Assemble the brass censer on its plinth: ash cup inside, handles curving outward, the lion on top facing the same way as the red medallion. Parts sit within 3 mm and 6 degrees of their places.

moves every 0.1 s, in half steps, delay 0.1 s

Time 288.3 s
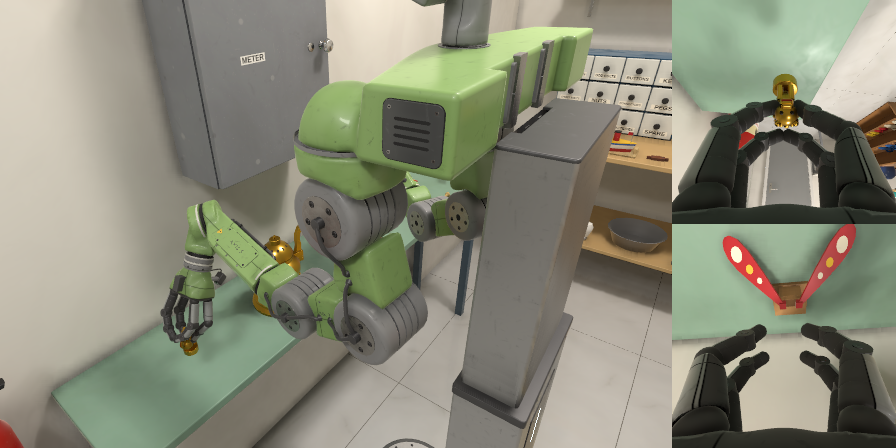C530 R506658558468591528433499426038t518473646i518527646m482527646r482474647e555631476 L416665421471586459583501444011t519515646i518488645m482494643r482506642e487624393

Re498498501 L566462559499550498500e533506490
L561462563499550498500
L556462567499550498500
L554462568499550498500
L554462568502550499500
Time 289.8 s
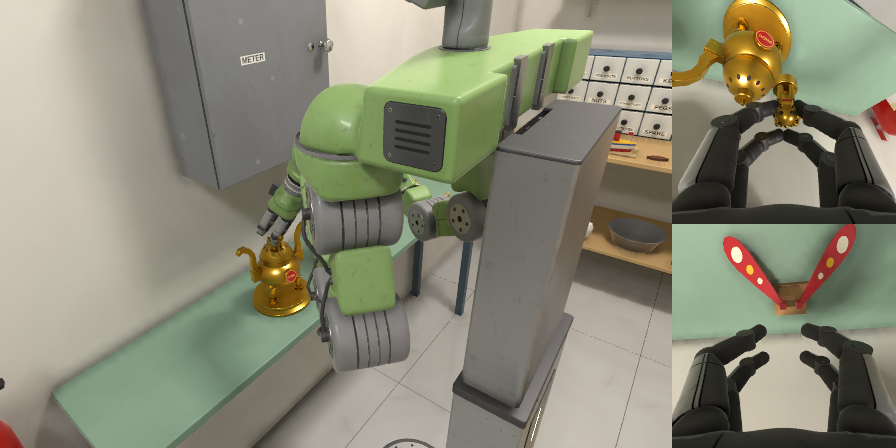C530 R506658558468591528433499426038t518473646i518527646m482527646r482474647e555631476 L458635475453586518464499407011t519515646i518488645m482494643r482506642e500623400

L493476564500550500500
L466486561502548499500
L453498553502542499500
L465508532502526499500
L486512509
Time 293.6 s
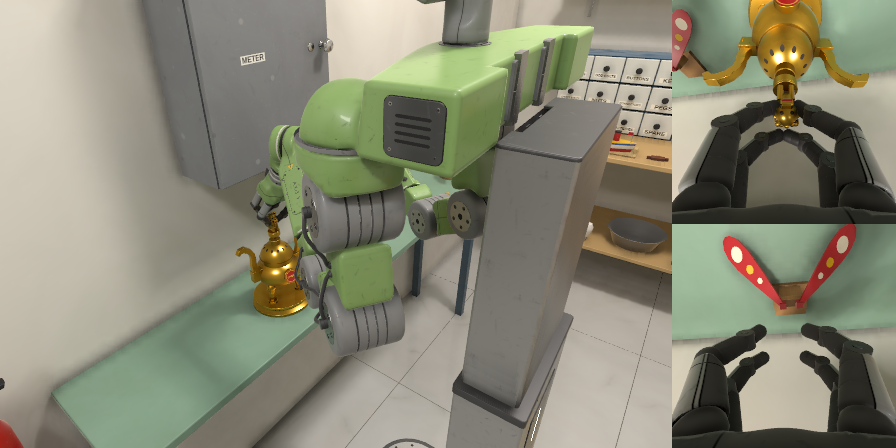C530 R506658558468591528433499426038t518473646i518527646m482527646r482474647e556630476 L454634493467586538424500435010t519515646i518489645m482494643r482506642e495622408

L501506496t499487495i501516493m500510496r500490496
hold
hold
hold
L501502497
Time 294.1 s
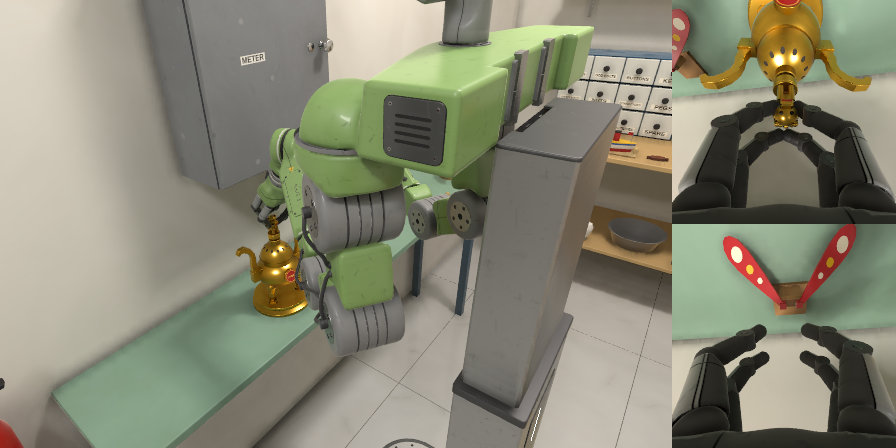C530 R506658558468591528433499426038t518473646i518527646m482527646r482474647e556630476 L454635493467586538424500435010t518515646i518488645m482494643r482506643e495623407

L501506497
L501506497
hold
hold
hold
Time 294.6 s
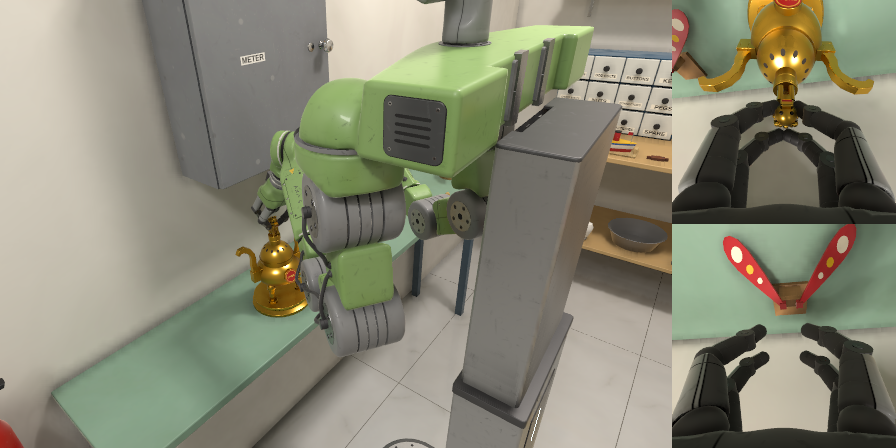C530 R506658558468591528433499426038t518473646i518527646m482527646r482474647e556630476 L454637493467586538424500435010t518515646i518488645m482494643r482506643e495623407

Lt500494498i500509497m500505498r500495498
Lt500501500i500501500m500501500r500499500
Li500499500m500499500r500501500
Lt500501500i500499500m500498500r500502500
Lt500501500i500498500m500498500r500502500
Lt500502500i500498500m500497500r500503500
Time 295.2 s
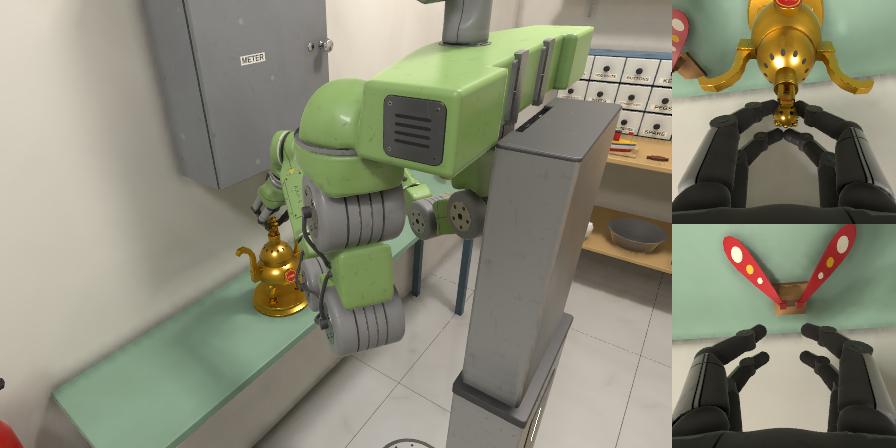C530 R506658558468591527433499426038t518473646i518527646m482527646r482474647e556630476 L454637493467586538424500435015t518517646i518486646m482492644r482507644e495623407

Lt500509500i500490500m500487502r500513502
Lt500510500i500489500m500485502r500515502
Lt500506500m500487502r500513502
Lt500501500r500508501
Li500498501m500496501r500504501
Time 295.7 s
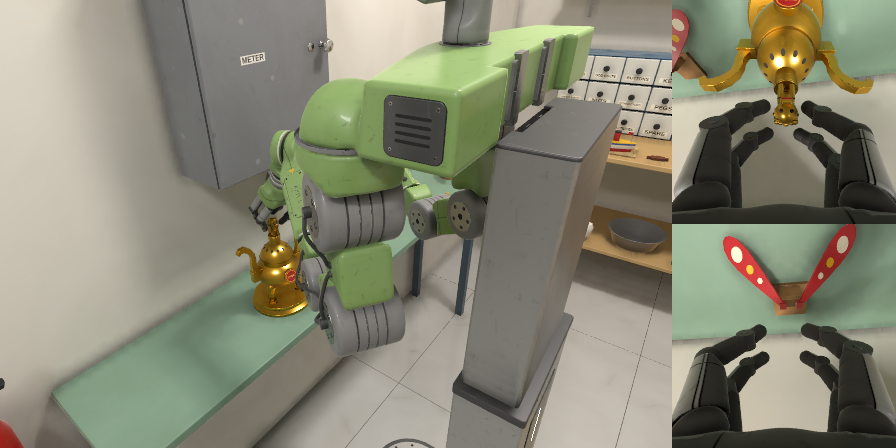C530 R506658558468591528433499426038t518473646i518527646m482527646r482474647e556630476 L454637493467586538424500435035t518527646i518476646m482478646r482521646e495623407

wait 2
Lr500501500
L502496495
L504488492
L509476488
L511464483
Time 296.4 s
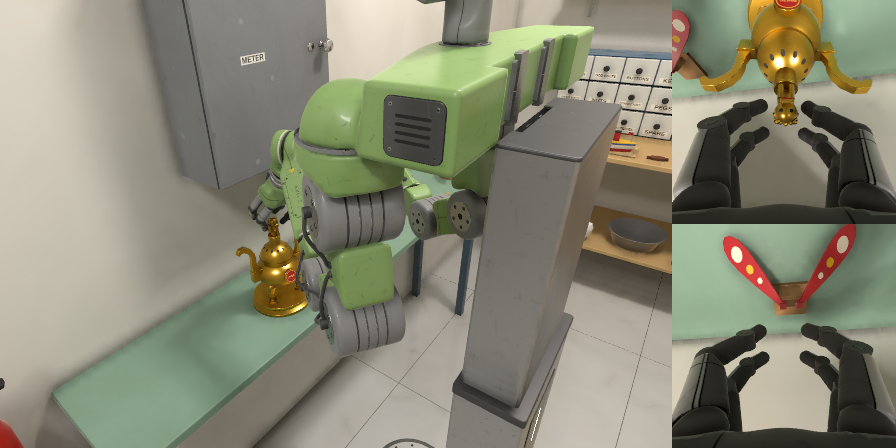C530 R506658558468591527433499426038t518473646i518527646m482527646r482474647e556630476 L455636493467586538424500435036t518526646i518474647m482475647r482526646e495623407

L515456478
L518448474
L527452467t500506500i500494500m500494500r500506500
L538464457t500511500i500489500m500488500r500511500
L544476446t500511500i500489500m500489500r500511500
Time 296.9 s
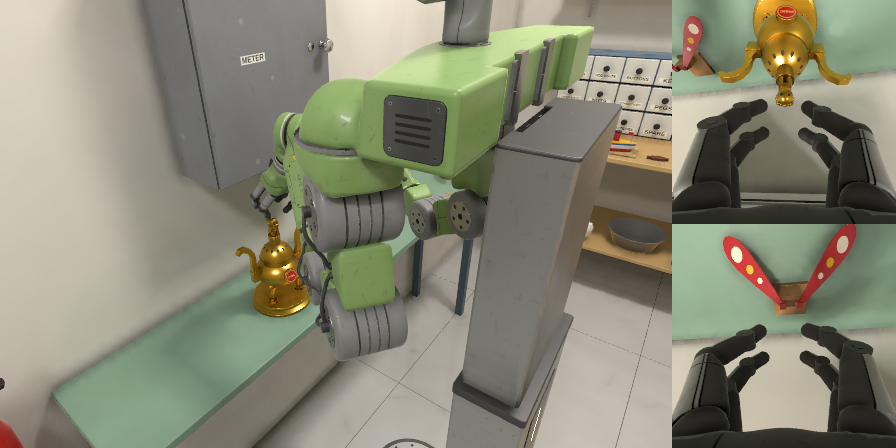C530 R506658558468591527433499426038t518473646i518527646m482527646r482474647e556630476 L459625488467586538424500435039t518527647i518473647m482473647r482527646e497618405

L547484441
L543488447e516502460
L534492458m500498500e513500470
L520494474e506498481
L511498488e503496490
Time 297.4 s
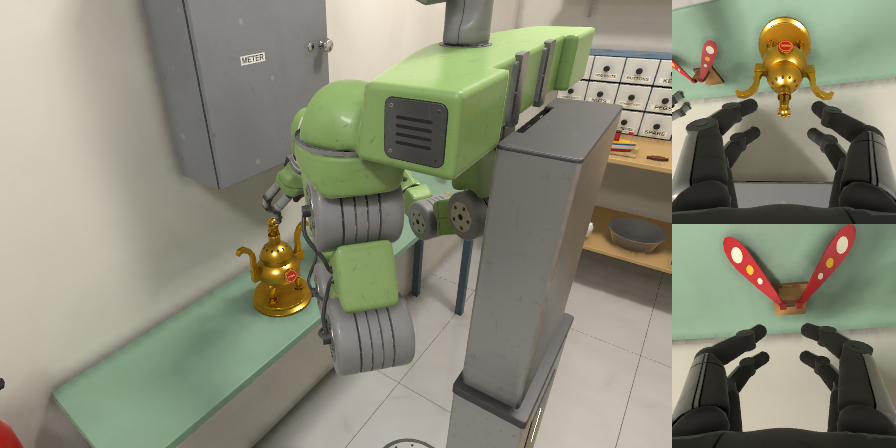C530 R506657558468591527433499426038t518473646i518527646m482527646r482474647e556630476 L470620475467586538424500435060t518538646i518462647m482463647r482538646e501618395

L502500495
hold
hold
hold
hold
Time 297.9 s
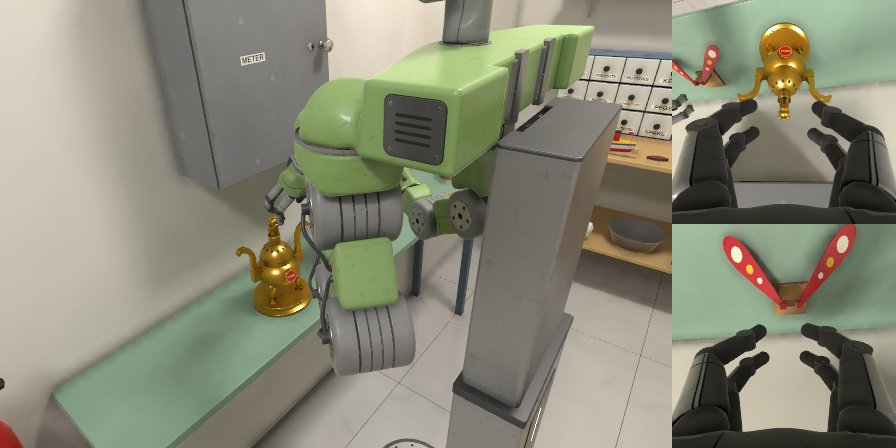C530 R506658558468591527433499425038t518473646i518527646m482527646r482474647e556629476 L471620474467586538424500435060t518538646i518462647m482462647r482538646e502618394

hold
hold
hold
hold
hold
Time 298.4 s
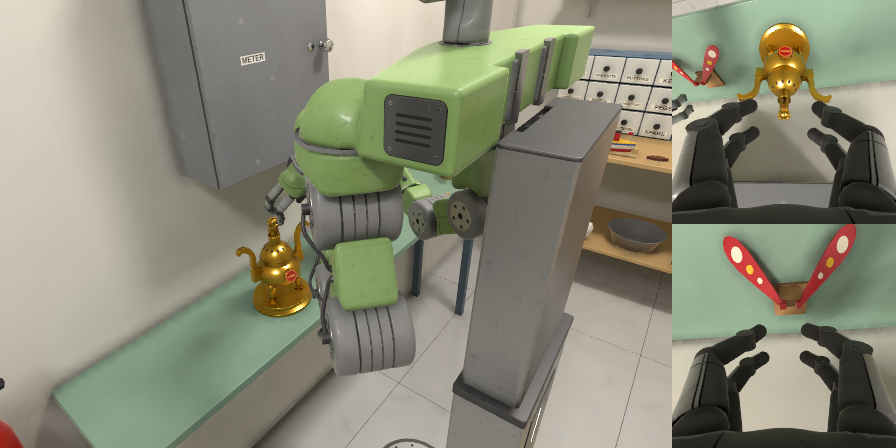C530 R506658558468591528433499426038t518473646i518527646m482527646r482474647e556629476 L471620474467587538424500435060t518538646i518462647m482462647r482538646e502618394

done
